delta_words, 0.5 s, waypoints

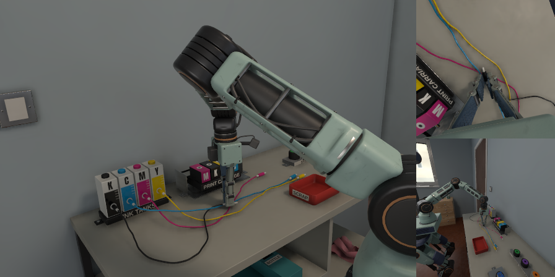R 32 467 885, 0 100 0, 29 0 -96, 11. Base. Camera 496, -2 30 95, 100 6 0

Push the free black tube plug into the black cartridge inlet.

R left 2 up 5 away 4 ccw 2 close 1 B500500500
